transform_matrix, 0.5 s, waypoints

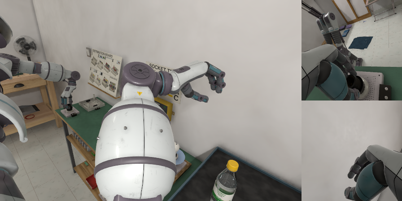R 650 -429 564, 71 -26 -65, 61 -23 76, 25, tips 22 35 153, 30 80 155, 6 81 155. L 453 700 70, 2 -1 -100, 73 69 1, 31, tips 21 -30 153, 34 -81 155, 8 -81 154. Base. Camera 190 -689 772, 57 69 -45, 78 -62 4
right matrix: 0.343 0.611 0.713 0.650 0.939 -0.227 -0.258 -0.429 0.005 0.758 -0.652 0.564; gripper: 0.025; thumb: 0.022 0.035 0.153; index: 0.030 0.080 0.155; middle: 0.006 0.081 0.155
left matrix: -0.686 0.727 0.019 0.453 0.727 0.686 -0.012 0.700 -0.022 0.005 -1.000 0.070; gripper: 0.031; thumb: 0.021 -0.030 0.153; index: 0.034 -0.081 0.155; middle: 0.008 -0.081 0.154
base: 0.000 0.000 0.000

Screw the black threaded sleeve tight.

right matrix: 0.338 0.612 0.715 0.649 0.941 -0.232 -0.246 -0.430 0.015 0.756 -0.654 0.563; index: 0.030 0.081 0.155; middle: 0.006 0.080 0.154
left matrix: -0.388 0.922 0.007 0.453 0.922 0.388 0.005 0.701 0.001 0.009 -1.000 0.069; gripper: 0.037; thumb: 0.020 -0.026 0.153; index: 0.034 -0.086 0.155; middle: 0.008 -0.086 0.154
